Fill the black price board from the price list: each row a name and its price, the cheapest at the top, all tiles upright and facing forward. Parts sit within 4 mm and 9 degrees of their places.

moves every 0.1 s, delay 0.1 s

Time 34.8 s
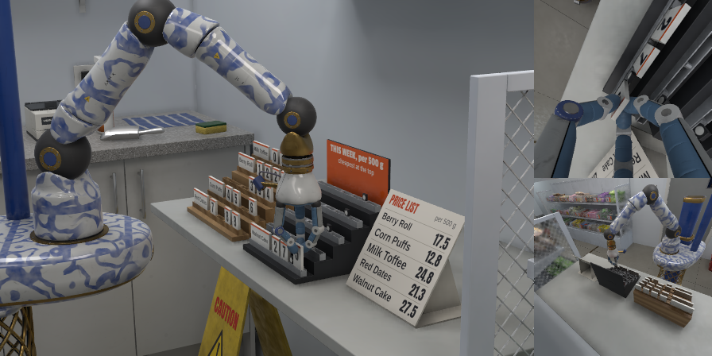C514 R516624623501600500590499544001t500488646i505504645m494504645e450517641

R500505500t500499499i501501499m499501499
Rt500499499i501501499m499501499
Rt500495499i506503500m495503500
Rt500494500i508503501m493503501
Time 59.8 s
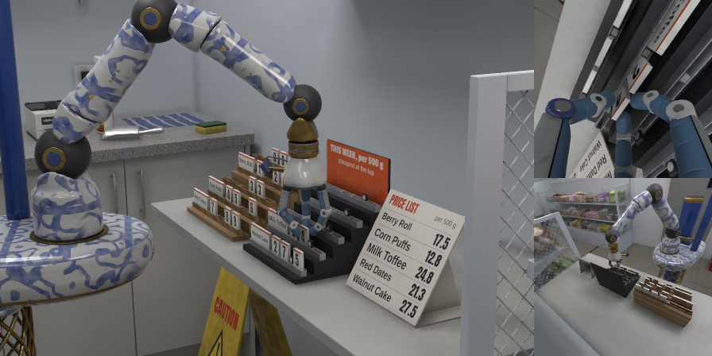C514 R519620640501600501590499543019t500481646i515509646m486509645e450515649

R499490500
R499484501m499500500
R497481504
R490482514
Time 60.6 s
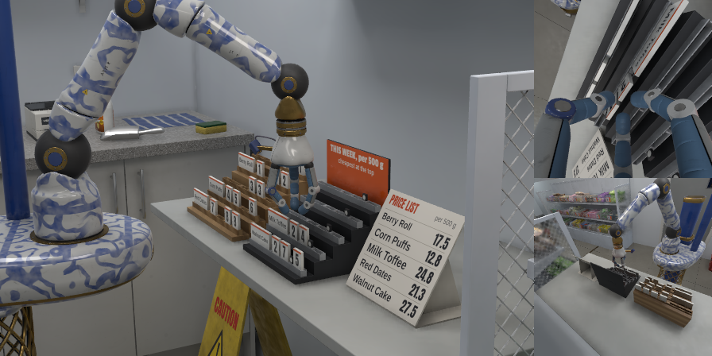C514 R512611649502600501590498544022t500481646i516509646m484510647e440509653

R467497546501500500500
R467498546
R467500546501500500500
R468502545501500499500
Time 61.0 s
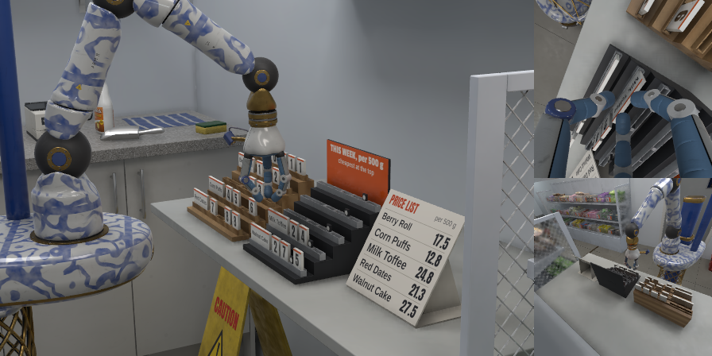C514 R499609668503600501590497544022t500481646i516509646m484510647e428503658

R470504543
R475509535
R481513526
R490513514
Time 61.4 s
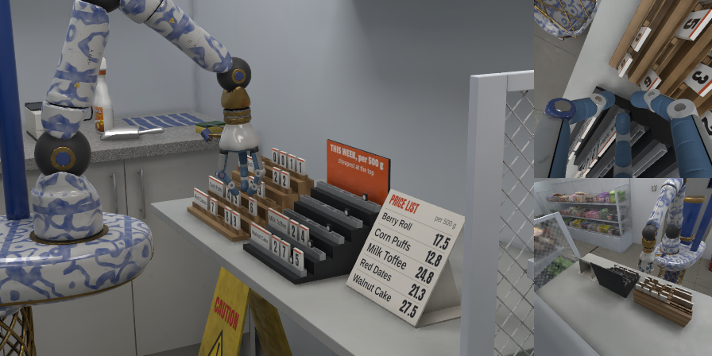C514 R486611686505600502589495544022t500481646i516509646m484510647e421501661

R496511506501500500500
R499507501
hold
hold
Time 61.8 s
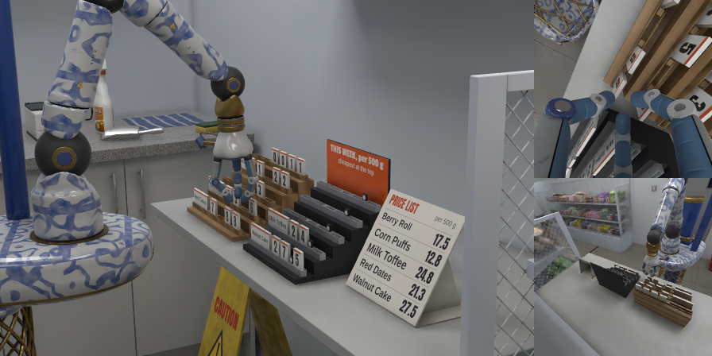C514 R483616689504600502590495544022t500481646i516509646m484510647e423502663

hold
R500504500
R500510500
R500517500
R500520500t500502501i499499501m502498500
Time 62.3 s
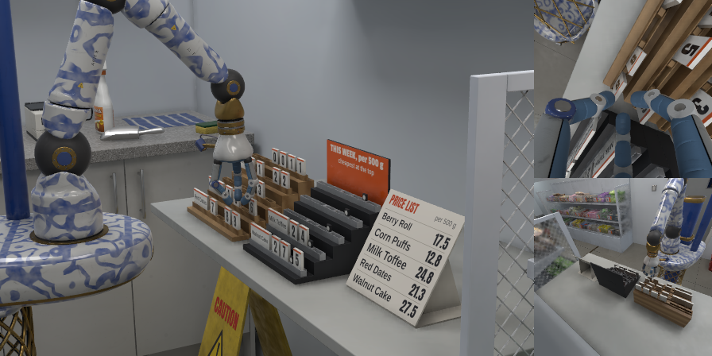C514 R483618689504600502590495544022t500481646i516509646m484510647e424502663

R500518500t500504501i497498501m504497500
R500513500t500505500i496498500m504497500
R500508500t500506500i495497500m505498500
R500505500t500506500i495497500m505498500
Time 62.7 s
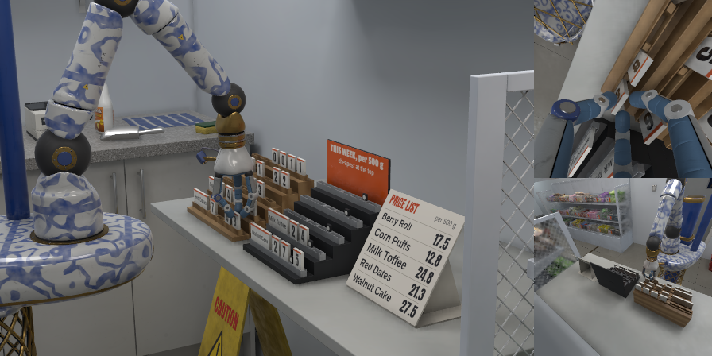C514 R483626689504600502590495544014t500485647i513508647m487507647e429504665

Rt500501500i495497500m505497500
Rt500499499i494496499m500499499
Ri494496499m499500499
Rt500503499i498498499m502498499
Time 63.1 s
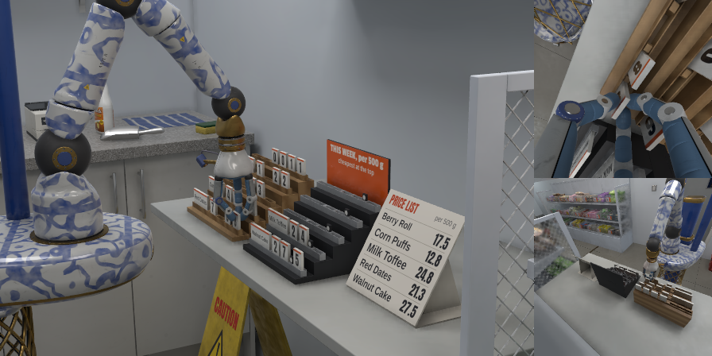C514 R483626689504600502590495544008t500486647i508505647m490506647e430505665

Rt500515493i486491489m517490490
R500499500t500526485i474484476m529483477
R500495500t500531478i467479466m533480468
R500490500t500530479i468480468m532480468
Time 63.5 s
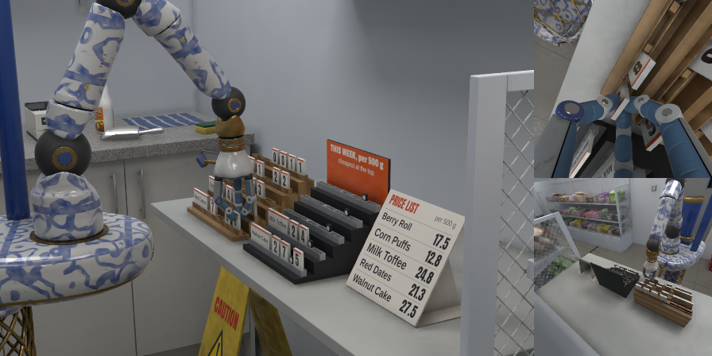C514 R483626689504600502590495544001t500489646i505504645m494505645e429504665

R500484499
R500480496i468480468
R503479487
R507480476
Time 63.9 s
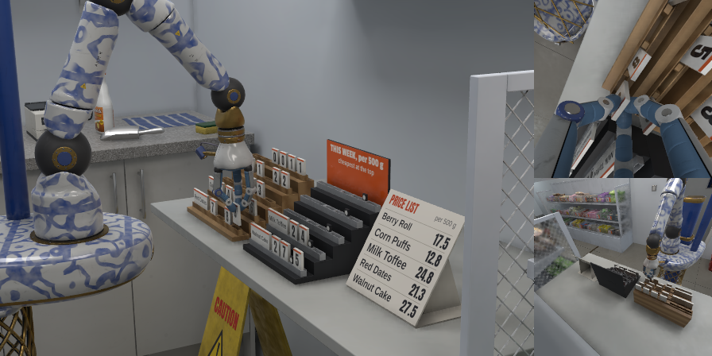C514 R483621689504600502589495544000t500489646i505505645m495505645e426503663

R514482464500500501500
R520484456
R524487453
R526489454499500500500
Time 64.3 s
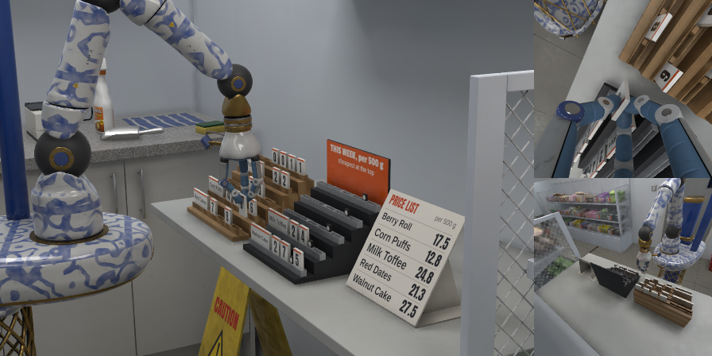C514 R489613675504600503590495544000t500489646i505505645m495505645e423501659

R528491455
R529492455
R530493455499501501500
R531494456
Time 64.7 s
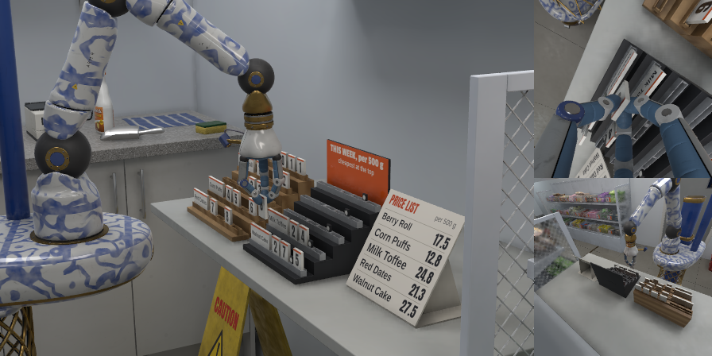C514 R500609656503600503590496544000t500489646i505505645m495505645e429503654

R532496457
R533498458
R533501461
R532506466
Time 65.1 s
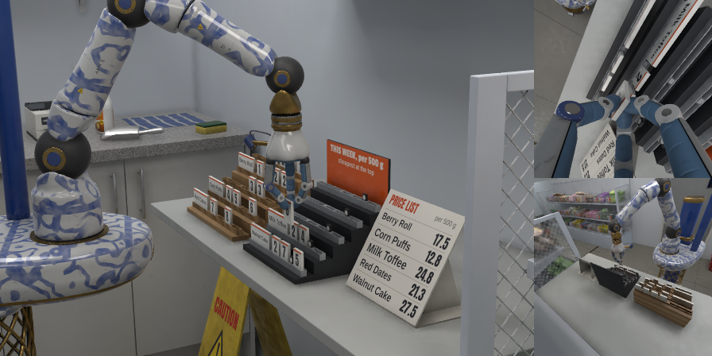C514 R513607638502600502590497544000t500489646i505505645m495505645e440509649

R525513477
R517518487
R509516495499500499500
R504512499
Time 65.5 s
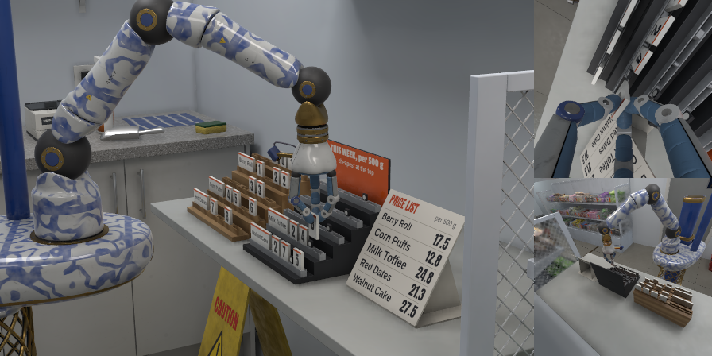C514 R524612628502600502590497544000t500489646i505505645m495505645e450517644

R501506500
hold
hold
hold
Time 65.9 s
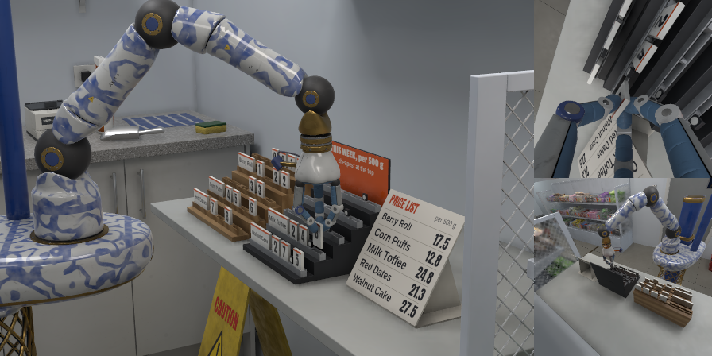C514 R525615627503600502590497544000t500489646i505505645m495505645e452518644

hold
R500502501499499501500
R500505501
R500507501
R499508500t500523486i474484477m525484478
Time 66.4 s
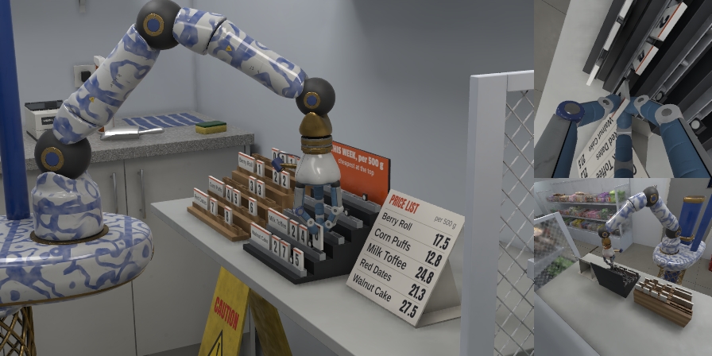C514 R525616627502600501590498544000t500489646i505505645m495505645e453518644

R499508500t500508496i490494494m510494494
R500508500t500499500i501500500m499500500
R500507500t500499500i501500500m499500500
R500505500t500499499i501501499m499501499
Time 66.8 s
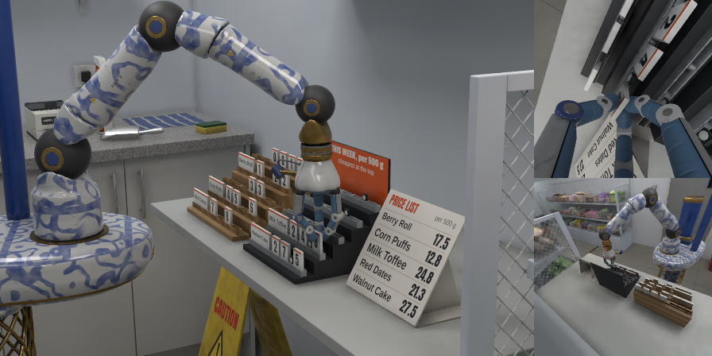C514 R525620627502600501590498545005t500486647i506506646m493506646e454520644

Rt500499499i501501499m499501499
Rt500495500i506503500m494503500
Rt500493500i508503501m493503501
Rt500495500i507503501m493502501
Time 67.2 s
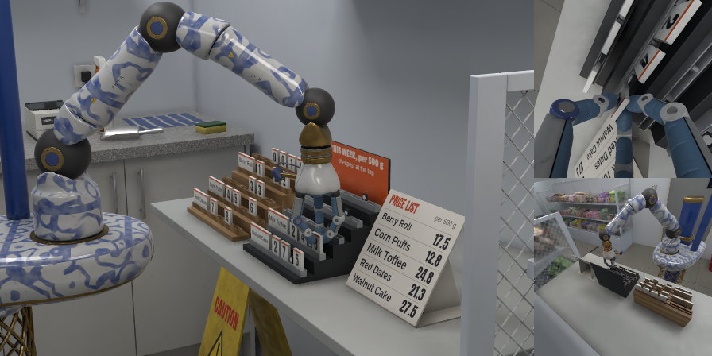C514 R525621627502600501590498545012t500483646i510508646m490508645e454520644

Rt500499500i505501500m496501501
R500499500i503501501m497501501
R500495500
R500490501i501500500
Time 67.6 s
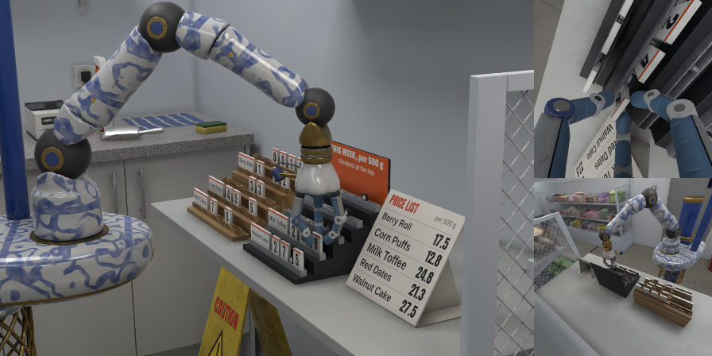C514 R525620628502600501590498545022t500480646i516510647m484509646e454520644

R499485501
R498483503
R493485512
R486488523
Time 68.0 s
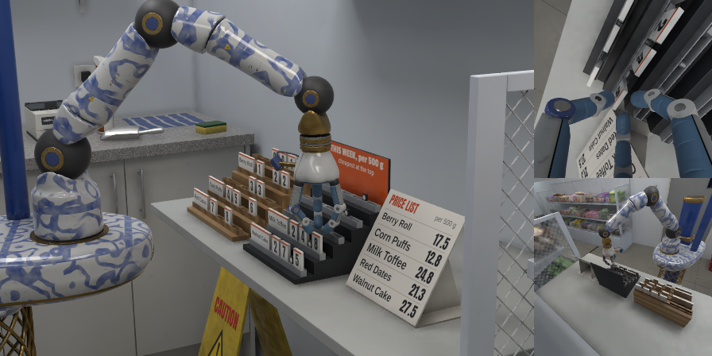C514 R525614629502600501590498544022t500480646i516509646m484510646e452518645

R479491535
R475494542
R473496546501500500500
R472496547
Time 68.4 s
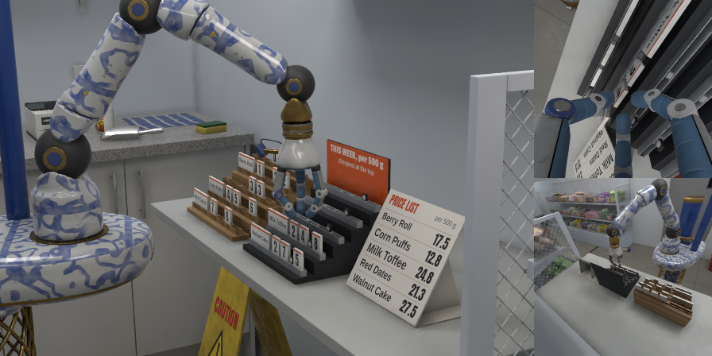C514 R516611644502600500589498545022t500480646i516509646m484510646e444511650

R472496547
R472497547
R472498547
R473498547501500500500
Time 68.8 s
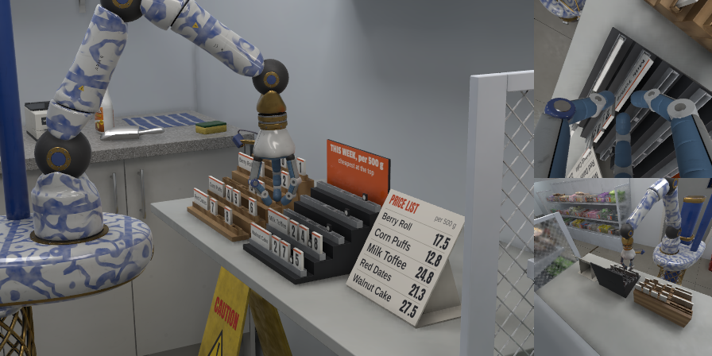C514 R504610663503600501589497545022t500480646i516509646m484510646e434506657

R473499547
R472499548
R472499548
R472499547
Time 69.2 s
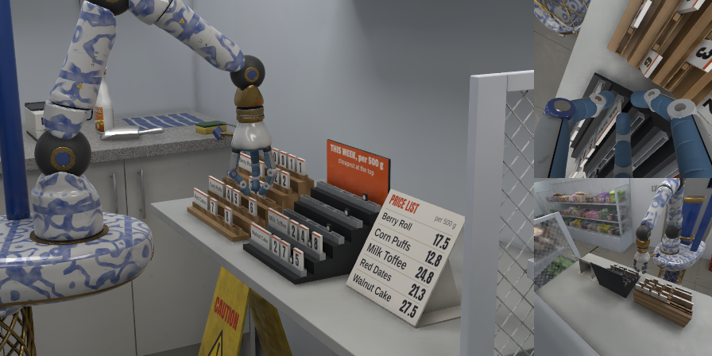C514 R492609683503600501589497544022t500480646i516509646m484510646e426503661

R472499547501500500500
R472500547
R472501547
R472501547
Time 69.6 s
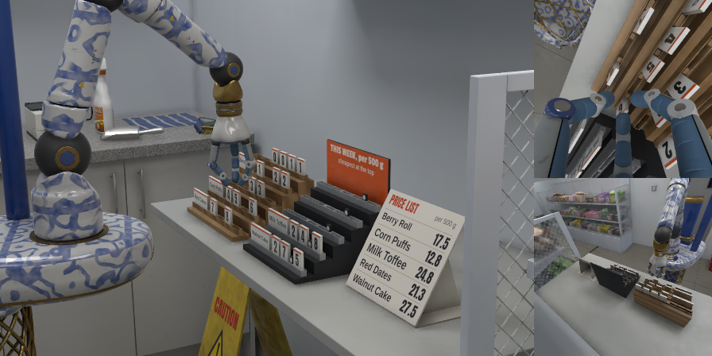C514 R480609703504600501590496544022t500480646i516509646m484510646e421502665

R472501547501500500500
R472502547
R473503546
R474505543
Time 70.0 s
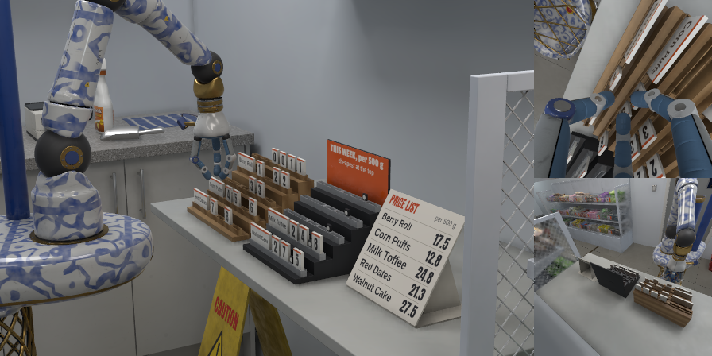C514 R469610722504600501590496544022t500480646i516509646m484510646e420502671

R478508536
R483510527501500500500
R491511516
R496510507
